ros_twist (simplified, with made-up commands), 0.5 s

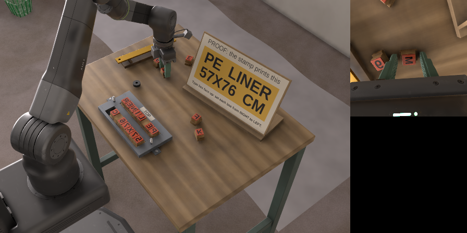R 595 189 26, 0 0 -100, -25 -97 0, 44. Base. Camera -72 -790 1114, 39 53 -75, 81 -59 0

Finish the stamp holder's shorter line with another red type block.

twist: {linear: {x: 0.001, y: 0.000, z: -0.002}, angular: {x: 0.00, y: 0.00, z: 0.00}}
gripper: {position: 0.013}
cmd_vel: {linear: {x: 0.000, y: 0.000}, angular: {z: 0.000}}
